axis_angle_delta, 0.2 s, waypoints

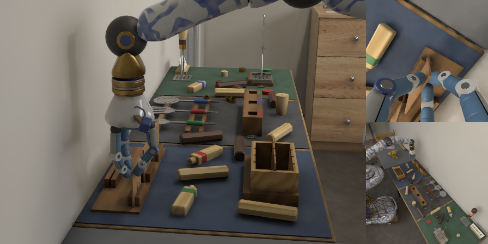R 676 144 83, -1 0 -100, 100 0 -1, 6, tips 0 -11 147, 9 6 147, -10 6 147. Base. Camera 455 1135 512, 12 -94 -32, -99 -12 0

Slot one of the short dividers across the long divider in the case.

position: 0.0 0.0 1.0; gripper: 0.0; thumb: 0.0 0.4 -0.2; index: -0.6 -0.4 -0.3; middle: 0.4 -0.3 -0.3
base: 0.0 0.0 0.0
